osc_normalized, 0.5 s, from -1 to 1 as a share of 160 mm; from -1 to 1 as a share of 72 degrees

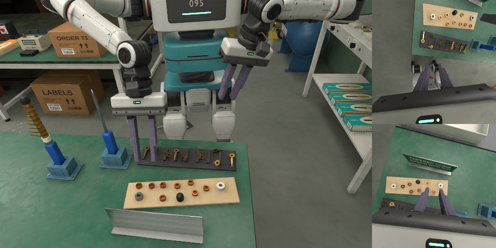R 590 -162 148, 32 -2 -95, -6 -100 0, 33. L 417 76 216, -12 -27 -96, 20 -95 24, 28. Base. Camera 1028 -31 590, -79 -3 -62, 1 100 -6

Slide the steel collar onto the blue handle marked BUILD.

[0.039, -0.039, -0.117, -0.009, -0.028, -0.292, 0.49, 0.258, -0.269, -0.593, -0.131, 0.052, 0.112, 0.56, 0.000, 0.000, 0.000]
